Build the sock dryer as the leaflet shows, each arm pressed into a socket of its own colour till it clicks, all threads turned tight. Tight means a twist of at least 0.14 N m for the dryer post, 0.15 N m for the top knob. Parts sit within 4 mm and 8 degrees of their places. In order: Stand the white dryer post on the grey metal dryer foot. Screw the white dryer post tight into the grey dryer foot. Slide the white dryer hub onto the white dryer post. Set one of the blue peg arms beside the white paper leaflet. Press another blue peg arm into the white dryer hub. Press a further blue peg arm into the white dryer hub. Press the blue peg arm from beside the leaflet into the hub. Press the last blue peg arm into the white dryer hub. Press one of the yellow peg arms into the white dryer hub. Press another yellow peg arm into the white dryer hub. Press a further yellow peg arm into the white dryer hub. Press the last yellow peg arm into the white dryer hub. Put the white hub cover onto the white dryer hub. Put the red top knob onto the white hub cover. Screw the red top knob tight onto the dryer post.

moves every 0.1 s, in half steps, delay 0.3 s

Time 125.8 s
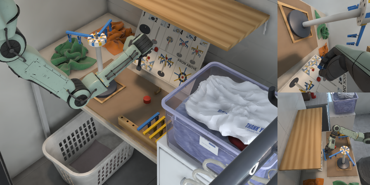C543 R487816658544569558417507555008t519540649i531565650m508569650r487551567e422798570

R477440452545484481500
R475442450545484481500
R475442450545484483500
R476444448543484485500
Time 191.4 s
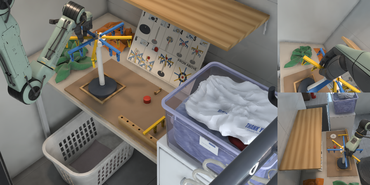C543 R424781644501599510507490599006t520543648i531568650m509568649r486551567e382769547

Rm501501500r500499500
Rt500500499
Rt500500499i500501499m500501499
Rt500498499i500503499m500503499
Rt499495500i500507499m499506499r500499504
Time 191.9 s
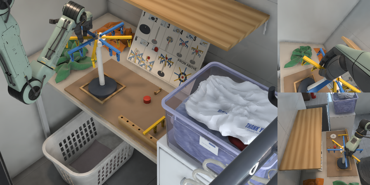C543 R424781644501599510507490599010t520541649i531569651m509570650r486551567e382769547

Rt499495501m499505500r501499506
Rt499498501i499503501m499502501r501497508
R500498500r500499507
R498488500r500499506
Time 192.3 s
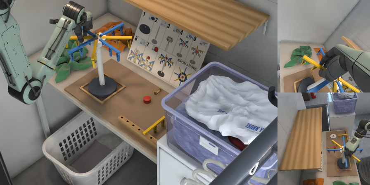C543 R424781644501599510507490599015t520539648i531572649m509573649r486550568e382769547

R500472498
R511450489r500500502
R524438476500504500500
R548450449498516500500r500500501
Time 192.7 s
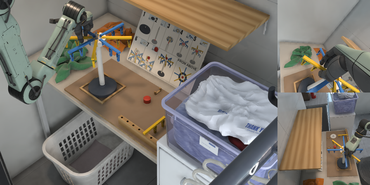C543 R424780644501599510507490599020t519537649i531575650m508575650r486548577e382769547

R569468427498530500500
R580492411500548500500
R585512408500564500500
R585526408498574500500
